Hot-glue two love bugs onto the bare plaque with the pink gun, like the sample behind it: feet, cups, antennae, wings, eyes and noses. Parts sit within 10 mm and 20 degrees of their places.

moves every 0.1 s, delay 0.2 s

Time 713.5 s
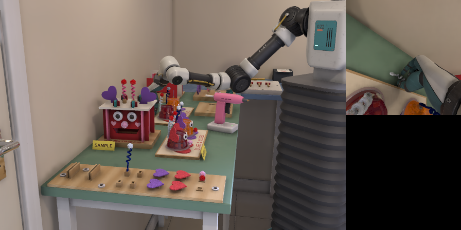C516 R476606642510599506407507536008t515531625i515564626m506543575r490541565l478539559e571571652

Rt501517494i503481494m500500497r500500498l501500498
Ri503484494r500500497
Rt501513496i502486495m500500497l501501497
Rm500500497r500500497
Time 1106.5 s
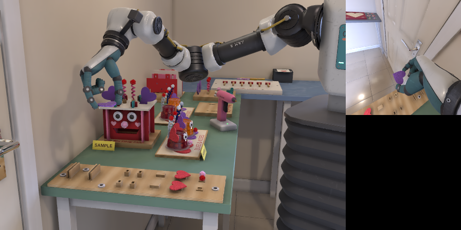C516 R460549459523591466413503450027t515518625i515576626m507544572r490541565l478539559e516542544

hold
R501499500
hold
hold
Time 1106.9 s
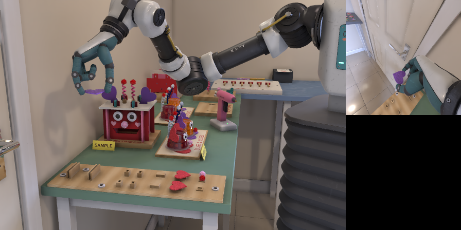C516 R455544458513593465406501467027t515517625i515576626m507544573r490541565l478539559e515548532

B498500497
B493500489
B485500477
B476501464
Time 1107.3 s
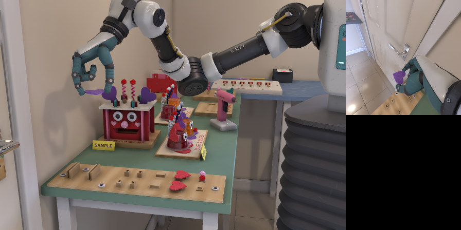C516 R455544458513593465406501467027t515517625i515576626m507544573r490541565l478539559e515549532

B468502452
B462503442
B457503433
B452503427
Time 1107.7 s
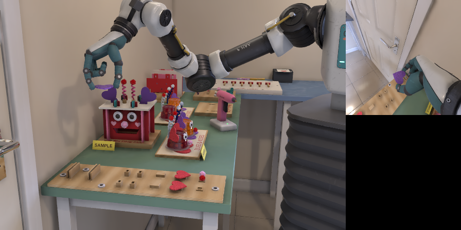C516 R460544486509593464403501477027t515517625i515576626m507544573r490541565l478539559e531548557

B449504422
B447505418
B447505417
B448504419
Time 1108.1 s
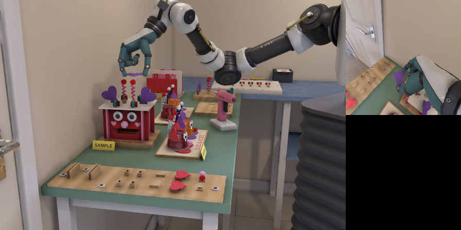C516 R478544534502593462400501498027t515517625i515576626m507544573r490541565l478539559e563548589

B450504422
B453504428
B458503435
B464503444
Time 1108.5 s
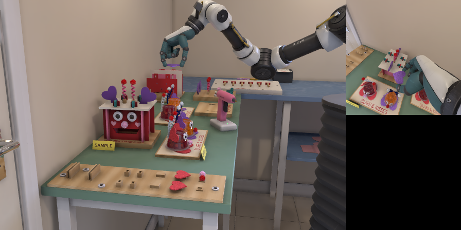C516 R508544580493593463402501521027t515517625i515576626m507544573r490541565l478539559e602549613

B471502455
B478501467
B487500479
hold
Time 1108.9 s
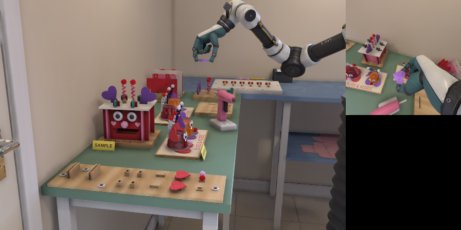C516 R532543604487593464406500534027t515517625i515576626m507544573r490541565l478539559e624549622

hold
hold
hold
hold
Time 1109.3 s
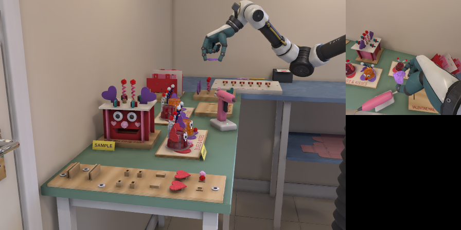C516 R537544610486593465407501538027t515517625i515576626m507544573r490541565l478539559e631549625

hold
hold
hold
hold
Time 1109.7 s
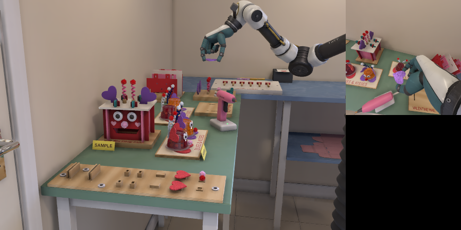C516 R538544610486593465407501538027t515517625i515576626m507544573r490541565l478539559e631548625

R493508500500508500500
R485519503500517501500
R476532505500528501500
R470537507500534501500
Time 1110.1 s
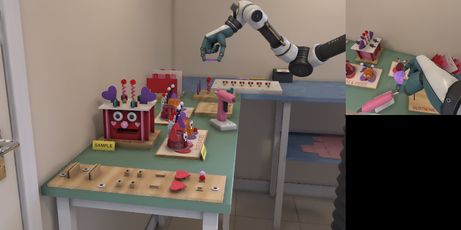C516 R537544610485593466408501540027t515517625i515576626m507544573r490541565l478539559e630550624

R466542507499538501500
R465545507500539501500
R466545506501539501500
R467543506501538501500
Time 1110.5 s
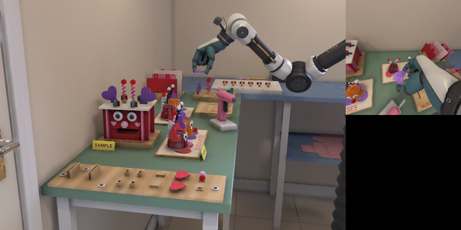C516 R525558613472592473432501573027t515517625i515576626m507544573r490541565l478539559e621562603

R470537505501534501500
R473532506500530501500
R477526505500526501500
R482521503501521501500
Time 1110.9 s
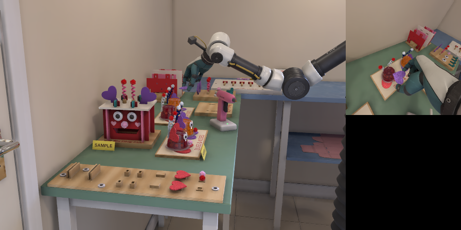C516 R511576617462592491478501597027t515517625i515576626m507544573r490541565l478539559e608561580

R489514501501514501500
R495507499501507501500
R500500500
hold
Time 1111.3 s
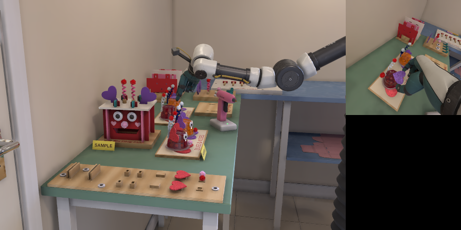C516 R504585619460592501502500600027t515517625i515576626m507544573r490541565l478539559e601553575

hold
hold
hold
R499506498503500500500
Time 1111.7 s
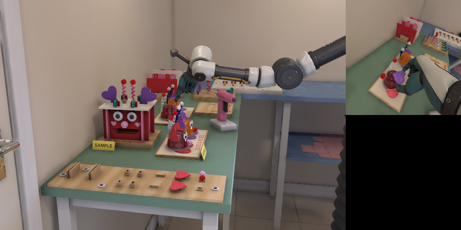C516 R504585619459591501503500600027t515517625i515576626m507544573r490541565l478539559e601553575

R498513498505500501500
R498517498506501501500
R499514500505501501500
R500510500
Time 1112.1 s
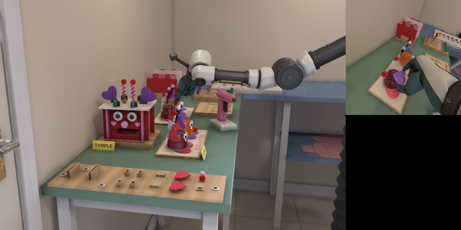C516 R503588619459591505503496600027t515517625i515576626m507544573r490541565l478539559e601553574

R501506499
R501502499
hold
hold
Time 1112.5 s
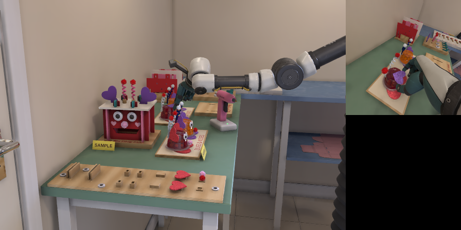C516 R502593619459591508504493600027t515517625i515576626m507544573r490541565l478539559e601552573

hold
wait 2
R502497499
hold
hold
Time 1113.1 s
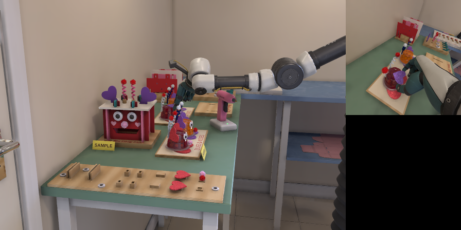C516 R502593619459591508504493600027t515517625i515576626m507544573r490541565l478539559e601552572

hold
Rt500501500i500499500
Rt500501500i500500501
Rt500498500i500502500
Rt500495500i500504500
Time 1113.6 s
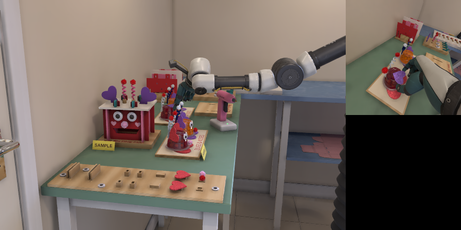C516 R502593619459591508504493600028t515517625i515576626m507544573r490541565l478539559e601552573

Rt500492500i500507499
Rt500494500m500500501r500500501
Rt500497500l500500501
hold
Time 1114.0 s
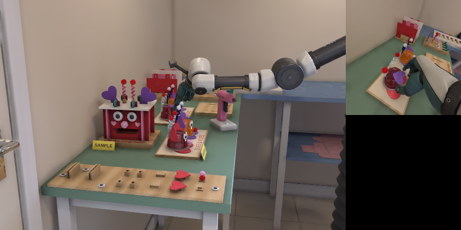C516 R502593619459591508504493600036t515512625i515582626m507544573r490541565l478539559e601552573

hold
Rl501500500
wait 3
R504488499
R508478498
R513464497
R516458497500498500500
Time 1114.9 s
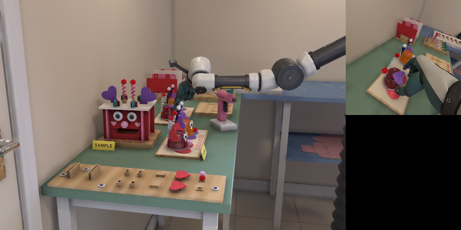C516 R503589619459591508504493600039t515510625i515584625m507544574r490541566l479539559e602554573

R514455500497492498500
R510459503493484496500
R509461506489475496500
R511464509487470498500
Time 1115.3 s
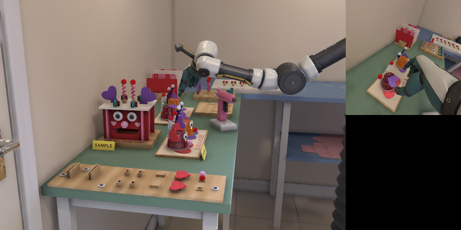C516 R508576618459591504498495600039t515510625i515584625m507544574r490541566l479539559e604557575

R519478517485473502500
R526495524482479505500
R534516531479485506500
R538526533478489507500
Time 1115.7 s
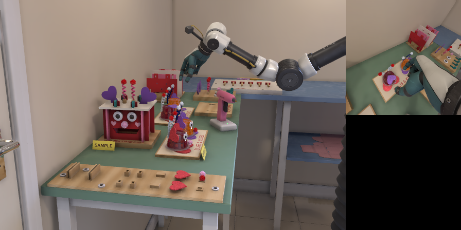C516 R514566623464589471461514591039t515510625i515584625m507544574r490541566l479539559e612557596

R539528527479488507500
R538523518480485507500
R535514507483481509500
R530505500487478512500
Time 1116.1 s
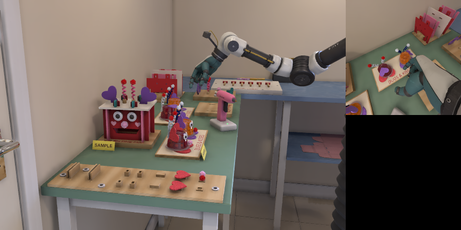C516 R526575632464576446447531579039t515510625i515584625m507544574r490541566l479539559e630557618

R525499496491477515500
R519496496495479519500
R515496498498482521500
R512500501499486522500
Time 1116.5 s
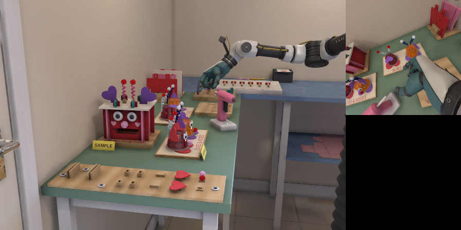C516 R538577630473560424419529551039t515510625i515584625m507544574r490541566l479539559e651539639

R511507503498488522500
R511518492491488520500
R512526476482485517500
R513526457474482514500
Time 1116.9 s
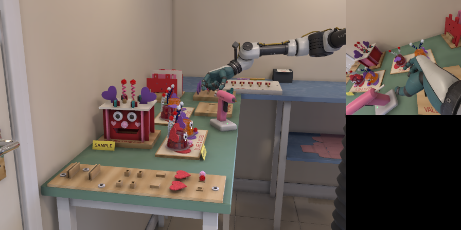C516 R541578631472551419408508537039t515510625i515584625m507544574r490541566l479539559e654533642

R512519446472481512500
R509510449477483509500
R506505461484487506500
R504501478491492503500
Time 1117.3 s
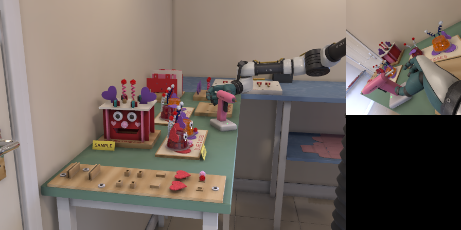C516 R547586612488515402401499512039t515510625i515584625m507544574r490541566l479539559e647554630

hold
hold
hold
hold
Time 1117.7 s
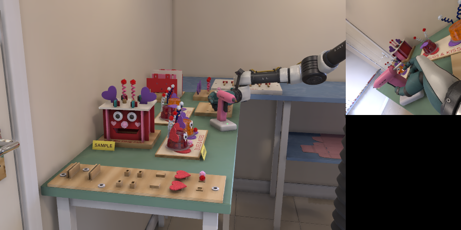C516 R548587607495506400400497505039t515510625i515584625m507544574r490541566l479539559e644558626

hold
Rt500496500i501505501m499500508r500499503
Rt500489500i503513501m498508528r500498518l501497510
Rt500482499i505515500m498534545r498519546l500504533
Rt501482499i505513499m498556540r497550552l495534547
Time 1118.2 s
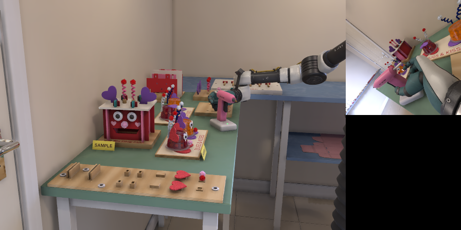C516 R548587607495507400400497505040t515509625i515585626m506543576r490540567l479539560e644557626

Ri503510498m500545521r498561533l492563531
Rt500495499m500527503r500547508l494552510
Rm500514500l498529495
Rm500509500r500509498l500510496
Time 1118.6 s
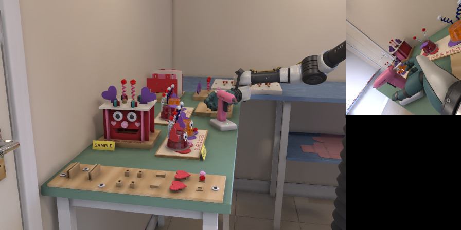C516 R548587607495507400400497505094t515490623i520604625m504593626r487583623l475571609e644557626

Rl500505498
R501498498t500506501i500497501m500497499r500497500l500496502
R501500488t500510501i500488501m500488499r500487500
R500503475500499500500t500509501l500495503
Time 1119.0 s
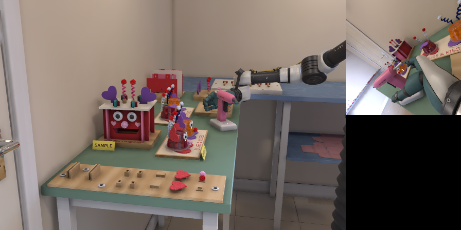C516 R548587607494507400400497505096t515488623i521606624m504606626r488606621l472601604e644557626

R500505464t500507500i501495500m500494500r500495500l500497502
R499504460t500503500r500498500
R500503462t500511501i500495501m500496501
R499501465t500504500i500499500m500499500
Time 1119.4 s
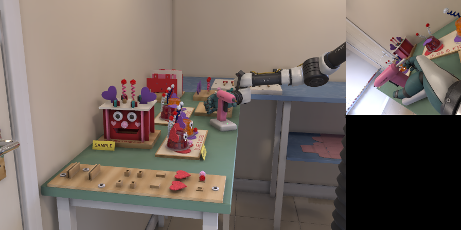C516 R547588598495506400400497504081t515500624i521595625m504595625r488594622l472595607e647561624

R500500474t500509500i500496500m500497500
R500499482t500496500i500500499m500499500
R501499490
Rt500494500i500501500
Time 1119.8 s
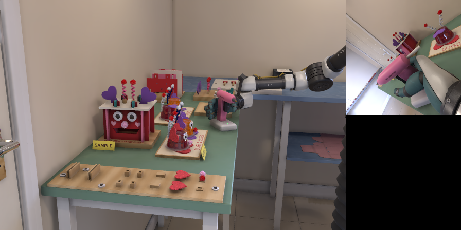C516 R547589587495506400400497504071t515506624i521592626m504593625r488593621l473593608e649564622

Rl499502499
hold
hold
hold
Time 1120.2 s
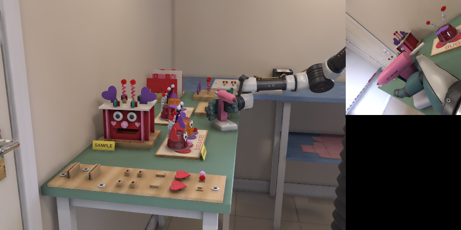C516 R547590585495507400400497504076t515502625i521592625m504592625r488593621l473593608e649565622

Rl500503499
R500499499
hold
hold
hold
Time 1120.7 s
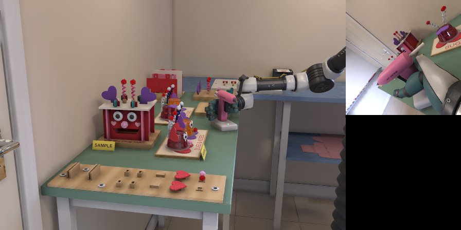C516 R547590585495507400400497504076t515501625i521592625m504592625r488593621l473594608e649565622

Rt501505500i500488500m500488500r500488500l498499501
Ri501484501m499488501r498485501l495489504
Ri502492502m498492503r497483499l497483505
Ri501492502m499492503r499483497l498483504
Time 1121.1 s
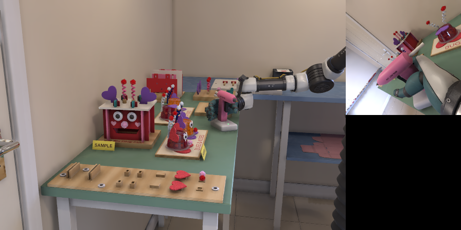C516 R547590585495506400400497504067t515504625i521585626m504585626r488586622l471593608e649565622

Ri500492501m500491502r501483496l501484502
Ri500489500m501488500r502484495l501483501
Ri499489500m501487499r502485494l502484499
Ri499489499m501487498r502485492l504484498
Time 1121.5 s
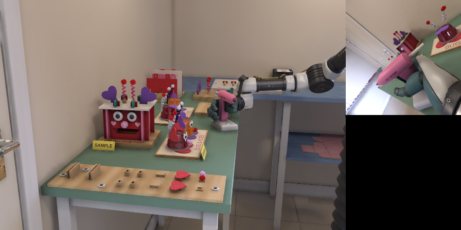C516 R547590585495506400400497504051t516506625i522572628m503572629r487562618l469568613e649565621

Ri499487498m501487497r502486492l507486497
Ri499490498m500491498r502487491l508487495
Rr501488490l508487494
Rr501489489l506487493
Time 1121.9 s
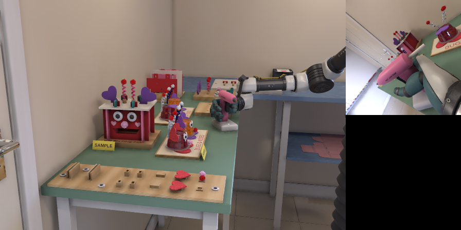C516 R547590585495506400400497504037t516506625i521558626m504558626r489545609l474551611e649565621

Rr501490488l504491494
Rt501513500i500494497m501488492r501493490l498506501
Rt502516500i500493497r501492487l501500498
Rt502523499i500494497m501490493r501493487l503497496
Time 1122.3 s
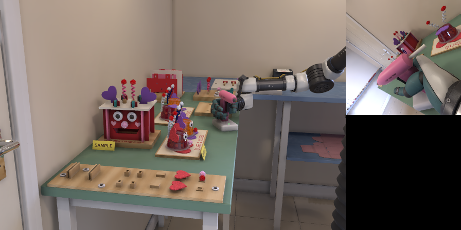C516 R547590585495506400400497504028t516509625i521553625m504551624r491530593l480537603e649565621

Rt501518498i500495497m501495494r501496489l504492494
Rt500510500i500496497m500497495r501498491l503494494
Rt498497501i500496497m500497495r501499491l505495494
Rt497487502i499497497m500498495r501499491l505495493
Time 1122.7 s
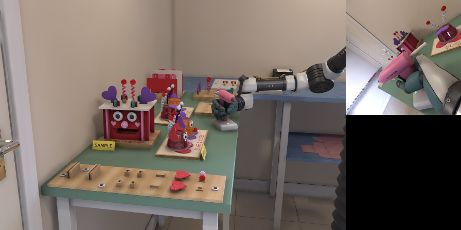C516 R547590585495506400400497504000t518529624i521546621m505541615r492524581l481534599e649565622

Rt495477500i499497497m500498495r500499491l505496493
Rt495473498i500497497m500498495r499500493l504497494
Rt496478497i500497496m500499495
Rt502502499i500497496m500499495l504499497
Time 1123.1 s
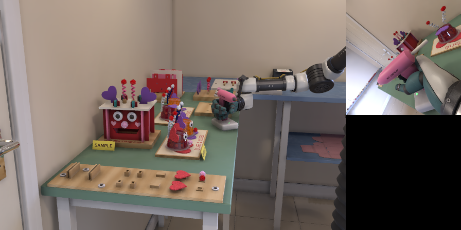C516 R547590585495506400400497505017t514507625i520541617m505538608r492523574l483529592e649565621

hold
hold
R500486499501499500500
R499474499502498499500
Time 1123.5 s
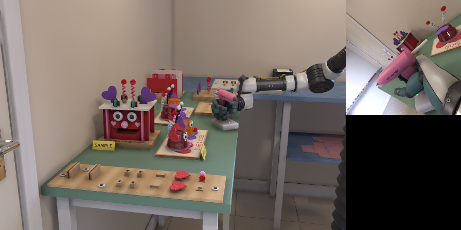C516 R547590585495506400400497504015t515508624i520538613m505537603r492523574l483529592e649565621

R496465500505497496500
R492464502509497493500
R481460508517497491500
R471456516525498492500
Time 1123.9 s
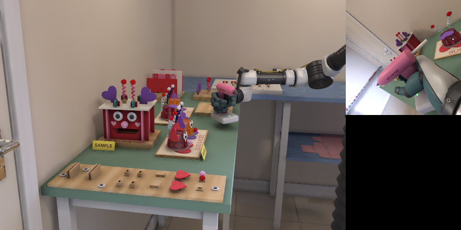C516 R546582585498510401400500502013t515509624i520538613m505536603r492523574l483529592e649562625

R461453524531500496500
R457454528534502502500
R455456529537501506500
R457459528538500508500
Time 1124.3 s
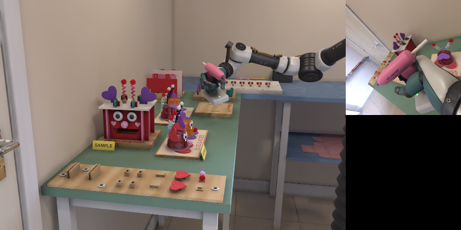C516 R534567592502541409400507501013t515509624i520538613m505536603r492523574l483529592e640555626

R461462523537498508500
R467468517535496507500
R477477510528496504500
R486485505521496503500
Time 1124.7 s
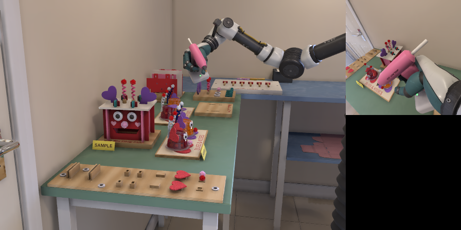C516 R516553605496581441400495500013t515509624i520538613m505536603r492523574l483529592e614546611

R495493501
R499496500505499501500
hold
hold
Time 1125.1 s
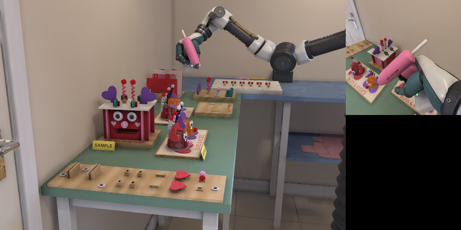C516 R512550607496590456400493496013t515509624i520538613m505536603r492523574l483529592e607542605

hold
hold
hold
R502497498
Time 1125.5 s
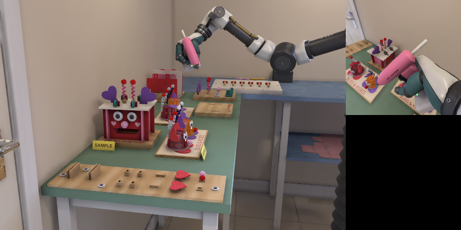C516 R512550607495590457400493496013t515509624i520538613m505536603r492523574l483529592e607542605

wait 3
R502498499 B502497500
B509489501
B520477502
B529466503
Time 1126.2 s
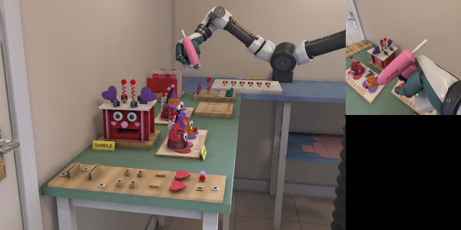C516 R512550607495590457400493496013t515509624i520538613m505536603r492523574l483529592e606542606

B536458503
B539454504
B539454504
B535459504
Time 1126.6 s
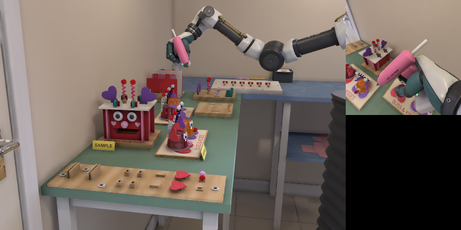C516 R500550616495590457400493495013t515509624i520538613m505536603r492523574l483529592e594542615

B528467503
B518478502
B508490500
hold
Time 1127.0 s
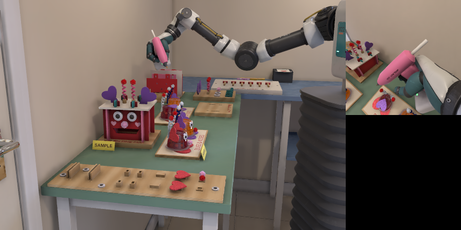C516 R481551630496590456400493494013t515509624i520538613m505536603r492523574l483529592e577543629

hold
hold
hold
hold
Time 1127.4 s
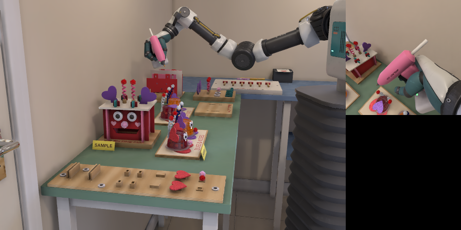C516 R480549631496590457400493494013t515509624i520538613m505536603r492523574l483529592e575543632

hold
hold
hold
hold
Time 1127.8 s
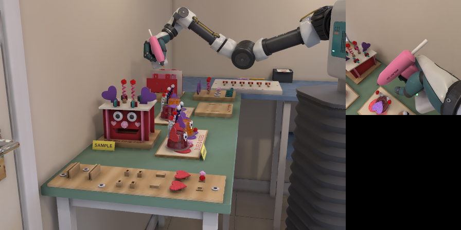C516 R479550632496590456400493494013t515509624i520538613m505536603r492523574l483529592e574542631

hold
R502496511507503500500
R501495521515506500500
R498497525521508500500
